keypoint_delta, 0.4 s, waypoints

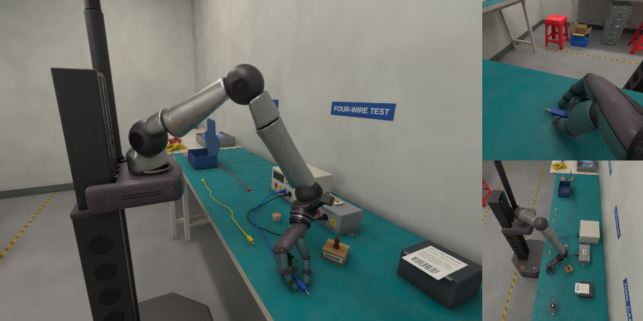R 143 429 459, 23 81 -54, -92 0 -39, 9, tips 15 30 125, 15 64 126, 6 43 74, -10 40 66, -21 40 59. Base. Camera 444, 0 27 96, 100 -1 0

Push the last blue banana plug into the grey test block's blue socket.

R500500500491501496509501504t500507500i501489500m500500500l500500500 B500500500
